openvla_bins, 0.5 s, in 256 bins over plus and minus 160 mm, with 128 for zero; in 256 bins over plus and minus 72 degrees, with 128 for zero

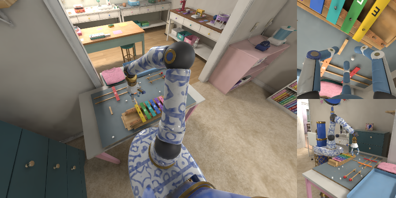R -108 -15 784, -1 59 81, -89 36 -27, 46, tips 0 -31 146, 27 16 146, -27 16 147. Base. Camera 719, 0 -60 -80

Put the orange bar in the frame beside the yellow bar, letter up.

100 53 193 126 129 127 83 128 128 128 128 128 128 128 128 128 128 128 128
